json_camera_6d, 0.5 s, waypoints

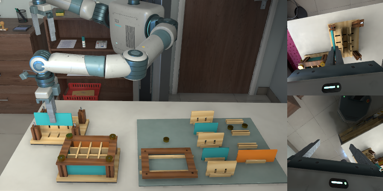R -516 -317 1438, -1 85 53, 77 34 -54, 128. L -371 96 1126, -1 85 53, 2 -53 85, 5. Base. Camera 801, 1 -85 -52
{"right": {"position": [-0.516, -0.317, 1.438], "rotation": [0.635, -0.401, 0.660, 0.773, 0.341, -0.536], "gripper": 0.128}, "left": {"position": [-0.371, 0.096, 1.126], "rotation": [-1.000, -0.017, 0.012, 0.019, -0.529, 0.848], "gripper": 0.005}, "base": [0.000, 0.000, 0.000]}

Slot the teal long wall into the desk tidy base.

{"right": {"position": [-0.516, -0.318, 1.438], "rotation": [0.635, -0.400, 0.661, 0.773, 0.341, -0.535], "gripper": 0.128}, "left": {"position": [-0.371, 0.110, 1.134], "rotation": [-1.000, -0.020, 0.010, 0.019, -0.523, 0.852], "gripper": 0.000}, "base": [0.000, 0.000, 0.000]}
